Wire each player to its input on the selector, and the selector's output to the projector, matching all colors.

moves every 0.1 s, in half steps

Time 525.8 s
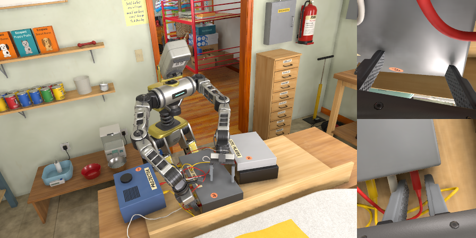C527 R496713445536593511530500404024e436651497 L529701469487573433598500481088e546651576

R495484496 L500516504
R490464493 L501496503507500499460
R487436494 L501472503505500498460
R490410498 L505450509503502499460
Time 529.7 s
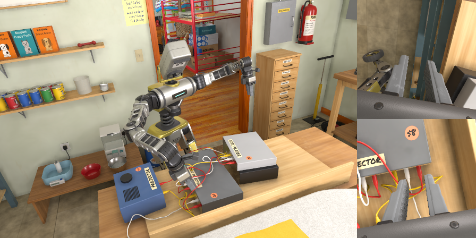C527 R494681444536593511530500405024e431638496 L599659619515599491524488404025e576634688

hold
hold
B500500501
B500500510
B500500527
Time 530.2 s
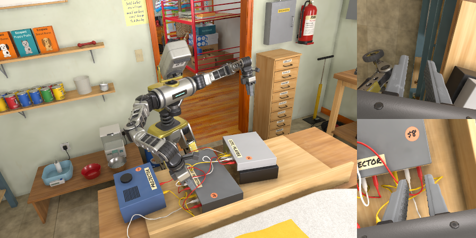C527 R496681445536593511530500405024e432638495 L599659620515599491525488404025e576634689

R504500502 B500500545
R505500503 L501502503 B500500557
L501500503 B500500562
B500500560
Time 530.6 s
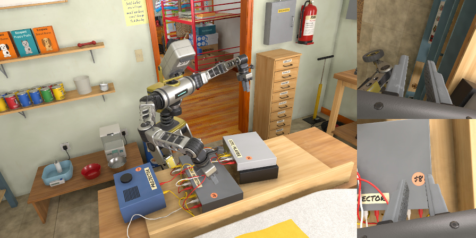C527 R522681452534593517545500411024e452638492 L597659640516599494539488409025e563634705

R500500500 B500500550
B500500535
R498500499 B500500516
R495500496 L500500497
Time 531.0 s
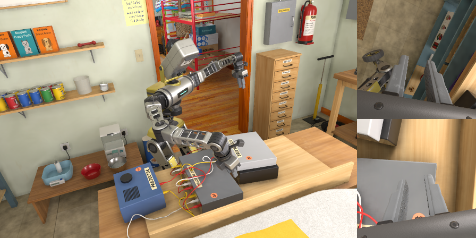C527 R540681459531593520555500416024e466638491 L593659655516599495549488414025e553634715

hold
hold
hold
R482504493500506500500
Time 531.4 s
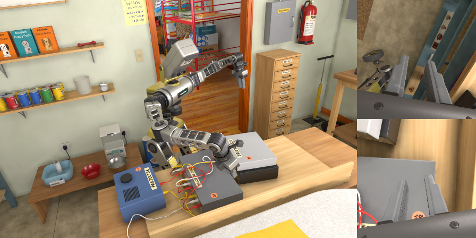C527 R539681458532593520554500416024e465638491 L593659654516599495549488414025e553634715

R459512483501512498500
R430518469501522496500
R408524460502530494500
R394526454502534494500
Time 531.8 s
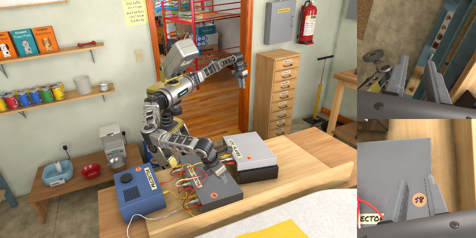C527 R526684452536592516541499409024e449640489 L593659654516599495549488414025e553634715

R390524453502534494500
R389522452502534494500
R389522452502534494500
R389522452502534494500
